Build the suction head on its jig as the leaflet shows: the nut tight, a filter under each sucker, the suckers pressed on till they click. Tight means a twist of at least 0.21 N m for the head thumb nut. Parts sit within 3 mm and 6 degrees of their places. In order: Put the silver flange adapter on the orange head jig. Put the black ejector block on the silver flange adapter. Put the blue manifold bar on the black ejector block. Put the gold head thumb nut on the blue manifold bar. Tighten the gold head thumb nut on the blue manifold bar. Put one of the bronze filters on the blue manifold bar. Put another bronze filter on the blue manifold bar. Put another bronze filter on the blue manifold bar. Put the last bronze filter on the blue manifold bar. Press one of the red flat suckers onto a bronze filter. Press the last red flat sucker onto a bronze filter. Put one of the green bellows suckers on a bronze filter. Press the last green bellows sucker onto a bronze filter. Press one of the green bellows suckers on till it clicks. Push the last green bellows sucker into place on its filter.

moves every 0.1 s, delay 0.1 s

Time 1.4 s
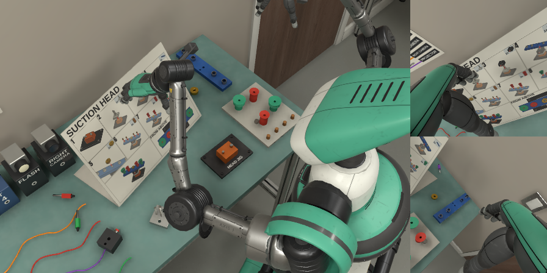C556 R549730516500600499412500547096t515488623i521606624m504606625r487607622l472604602e626745503 L460738443501600500587499452096t515512623i521394624m504394625r487393622l472396602e486749370

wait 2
Li501500500r500511501l500502501
Li502500500m501500500r500542494l502524507
Li502500500m502500500r502563467l506554496
Lr503549448l507560468
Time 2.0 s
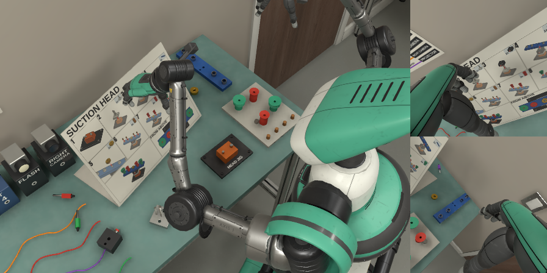C556 R549730516500600499412500547096t515488623i521606624m504606625r487607622l472604602e626745503 L460738443501600500588499452096t515512623i523395624m505394625r488440612l475426609e486749370

Ll504536455
Ll501509466
Ll500499488
Li500502501r500499495l501499494
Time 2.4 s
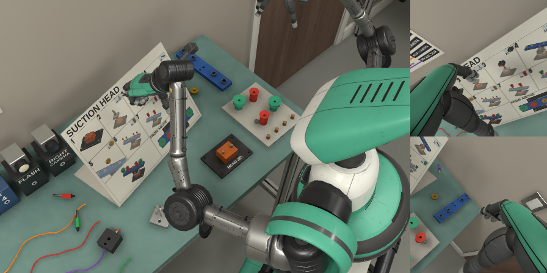C556 R549730516500600499412500547096t515488623i521606624m504606625r487607622l472604602e626745503 L460738443500600500588500452096t515512623i523394624m506394625r490461570l478461563e486749370

L500504493500503500500t500495501i500506501m500505500e496504489
L501511483501508500500e490509473
R500499499 L501519472502515499500t500496501m500505500e486514453
L501526462503522497500t500494501i500501500m500501500e487519438
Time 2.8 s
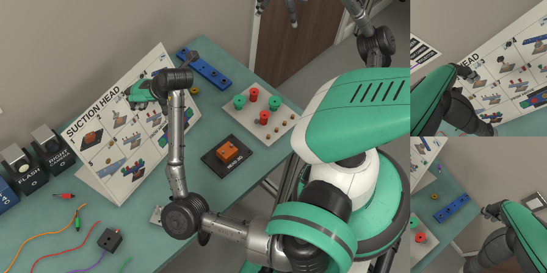C556 R549731517500600499412500547096t515488623i521606624m504606625r487607622l472604602e626745503 L460742436500600501581500442093t515507624i523401625m506399625r490460566l479461559e482752359

L502529458503527496500t500499500i501500500m500501500e495525437
L502529458503530496500
L502527461503531496500
L502527462502531495500
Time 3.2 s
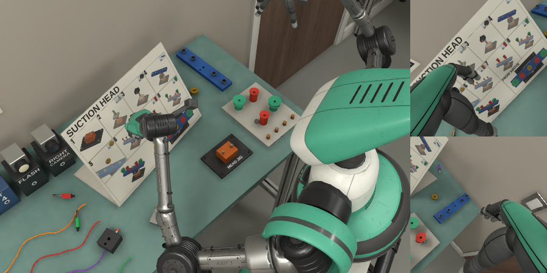C556 R549730516500600499412500547096t515488623i521606624m504606625r487607622l472604602e626745503 L461754419506600504551500414091t515506624i524401625m506400625r490460566l479461559e483763335

L501527462501531495500
L500527462501531495500
L501528463501531495500
L501530463500530495500
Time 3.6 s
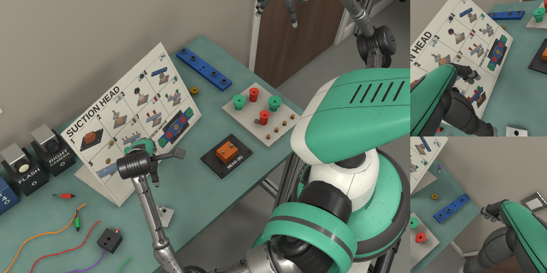C556 R549730516500600499412500547096t515488623i521606624m504606625r487607622l472604602e626745503 L462766403514599501509500400091t515506624i524401625m506400625r490460566l479461559e488769322

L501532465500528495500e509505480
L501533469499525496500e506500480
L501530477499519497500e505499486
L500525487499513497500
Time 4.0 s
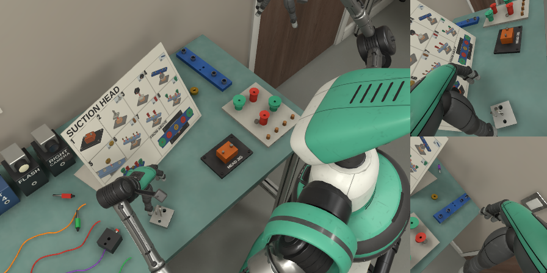C556 R549730516500600499412500547096t515488623i521606624m504606625r487607622l472604602e626745503 L462779391519598495473500404091t515506624i524401625m506400625r490460566l479461559e491771314

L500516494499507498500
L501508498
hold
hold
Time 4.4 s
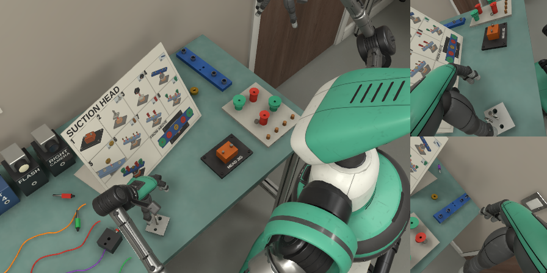C556 R549730516500600499412500547096t515488623i521606624m504606625r487607622l472604602e626745503 L462783389520598493467500406091t515506624i524401625m506400625r490460566l479461559e492771314

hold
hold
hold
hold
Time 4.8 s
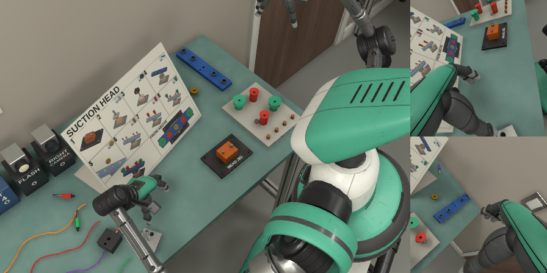C556 R549730516500600499412500547096t515488623i521606624m504606625r487607622l472604602e626745503 L462783389520598493467500406091t515506624i524401625m506400625r490460566l479461559e492771314

hold
L495500487500501500500e499491487
L489499474500502500500e500486478
L485499463500502501500
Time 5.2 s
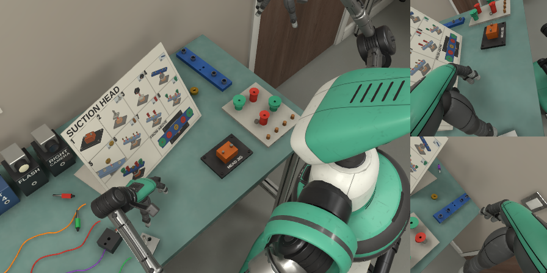C556 R549731516500600499412500547096t515488623i521606624m504606625r487607622l472604602e626745503 L460783384520598493466500406091t515506624i524401625m506400625r490460566l479461559e491768310

L485499460501503501500e505486477
L487499464500503500500e504483478
L490499473e502486485
L495500486
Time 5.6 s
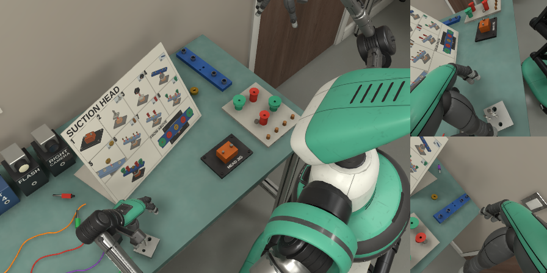C556 R549730516500600499412500547096t515488623i521606624m504606625r487607622l472604602e626745503 L455783369519598493463500407091t515506624i524401625m506400625r490460566l479461559e493762301

hold
hold
hold
L501510500t500496500i500503500m500503500
L501521500t500494500i500505500m500505500
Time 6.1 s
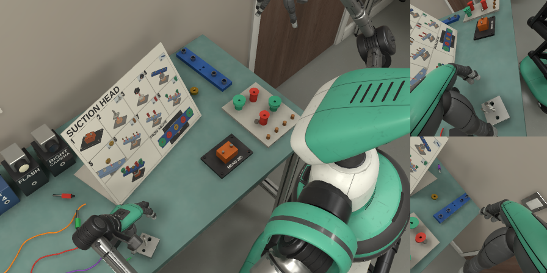C556 R549730516500600499412500547096t515488623i521606624m504606625r487607622l472604602e626745503 L454783368519598492463500407091t515506624i524401625m506400625r490460566l479461559e494762300

L501529500t500494500i500505500m500505500
L500531500t500494500i500505500m500505500
L500532500t500494500i500505500m500505500
L500531500t500494500i500505500m500505500
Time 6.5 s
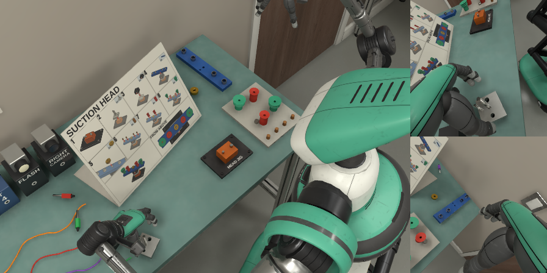C556 R549730516500600499412500547096t515488623i521606624m504606625r487607622l472604602e626745503 L454796368519598492463500407076t515498624i524408625m506406625r490460566l479461559e496766300

L500525500t500495500i500505500m500505500
L500518500t500495500i500505500m501505500
L500509500t500495500i500505500m501505500
L500503500t500495500i500505500m500505500
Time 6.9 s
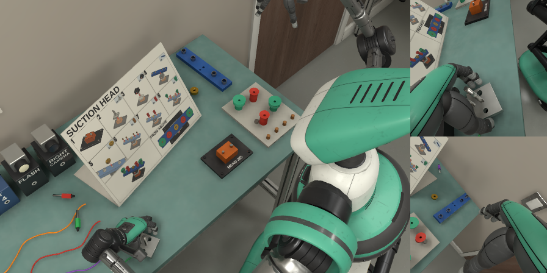C556 R549730516500600499412500547096t515488623i521606624m504606625r487607622l472604602e626745503 L454805369519598493463500407062t515491624i524415625m507413625r490460566l479461559e497768300

Lt499500500i500505500m500505500
Lt500501500i500505500
Li499500500m500505500
Li500499500m499505501
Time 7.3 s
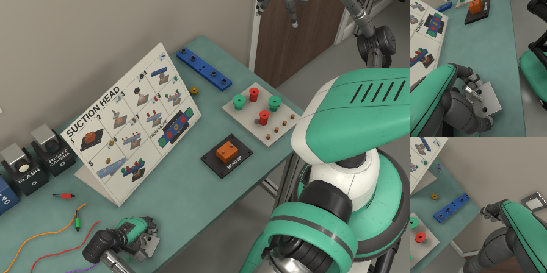C556 R549730516500600499412500547096t515488623i521606624m504606625r487607622l472604602e626745503 L454805369519598493463501407058t515490624i524419626m507415625r490460566l479461559e497768300

hold
Lm499505501
hold
Lm500505500
Lm500505500
Lm500505500
Lt500495500i500502500m500502500
Lt500486499i499507499m499506499r500500498l500500498
Lt501478498i499510499m499510498r500500497
Lt501478497i499510499m499512498r500500497l501500497
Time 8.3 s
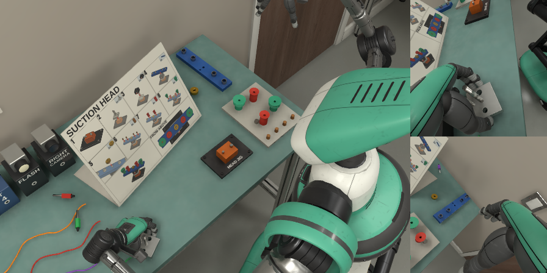C556 R549730516500600499412500547096t515488623i521606624m504606625r487607622l472604602e626745503 L454805369519598493463501407054t515489624i524420625m507419625r490460565l479461559e497768300

L500501499t501478497i499512499m499513498r500500497
Lr500500497l501500498
Lr500500497l500500498
Lr500500497l500500498
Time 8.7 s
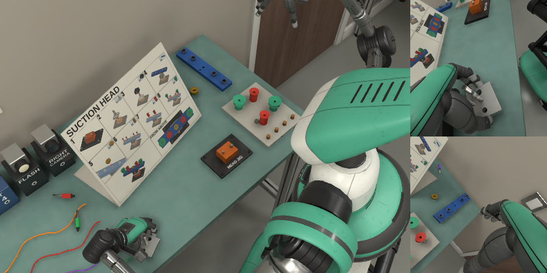C556 R549730516500600499412500547096t515488623i521606624m504606625r487607622l472604602e626745503 L454805369519598493463501407052t515488624i524420625m506420625r490460561l480461555e497768300

hold
Lr500499497l500499498
hold
hold
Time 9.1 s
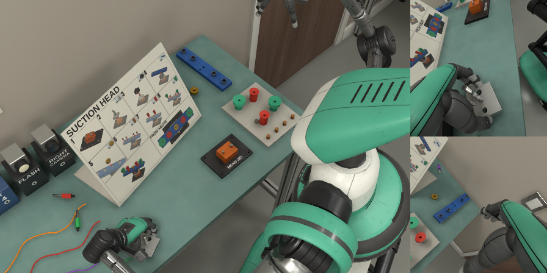C556 R549730516500600499412500547096t515488623i521606624m504606625r487607622l472604602e626745503 L454805369519598493463501407052t515488624i524421625m506420625r491460557l479460553e497768300

L503493503499501500500r499499499l500499499
L508485509
L519483525500503500500
L530487539500505500500t502477496m500512497r500498499l500499499
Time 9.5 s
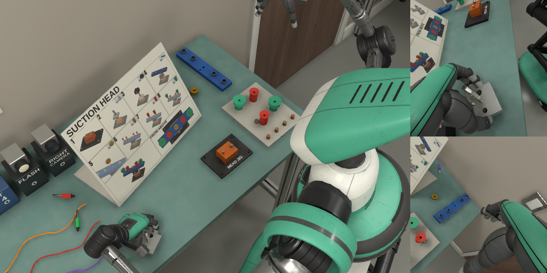C556 R548730516500600499412500547096t515488623i521606624m504606625r487607622l472604602e626745503 L458801373519598492461500408052t515488624i523421626m506421625r490459557l478459552e497768301

L538489548500507500500
L539489550500508500500
L540490551500509499500
L539490551500509499500
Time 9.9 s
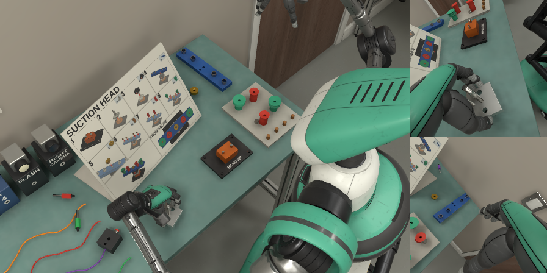C556 R549730516500600499412500547096t515488623i521606624m504606625r487607622l472604602e626745503 L474797394518598489450500413052t515488624i524421626m506421625r490457556l478458551e494773313

L540489550501509500500e491506538
L540490550501509500500
L540490550501510500500
L539490550501509500500
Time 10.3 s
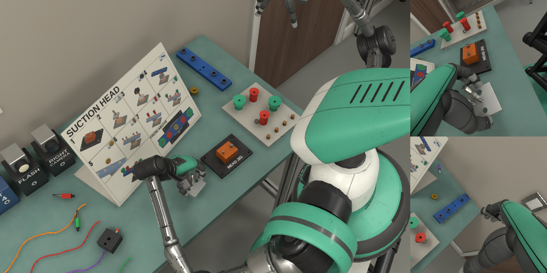C556 R549730516500600499412500547096t515488623i521606624m504606625r487607622l472604602e626745503 L491793415516598487438500421052t515488624i524421626m506421625r490457556l478458551e490776331

L539490550500508500500
L538491549500508500500
L534493543501507500500
L529496536501505500500
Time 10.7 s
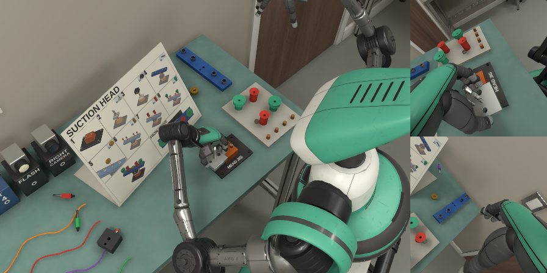C556 R549730516500600499412500547096t515488623i521606624m504606625r487607622l472604602e626745503 L507789435514598485429499429052t515488624i524421626m506421625r490457556l478458551e491775352

L521500527501503500500e501493523
L514503518e497491512
L507503509501501499500t500477496e497494504
hold
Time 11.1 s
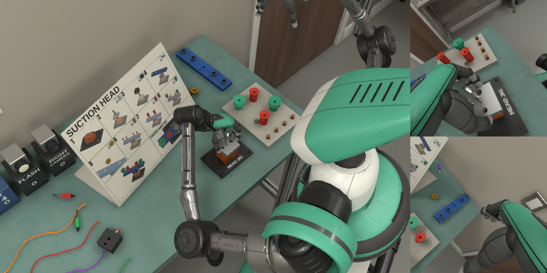C556 R549730516500600499412500547096t515488623i521606624m504606625r487607622l472604602e626745503 L514790444514598484427500432052t515488624i524421626m506421625r490457556l478458551e491772359

hold
hold
hold
L500500500
L500502499501499500500
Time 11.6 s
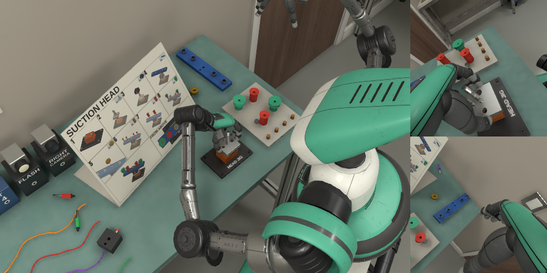C556 R549730516500600499412500547096t515488623i521606624m504606625r487607622l472604602e626745503 L514790444514598485427500432052t514488624i523421626m506421625r490457556l478458551e491772359

L500503497
L500504497
L500505499
L500506500t502477496
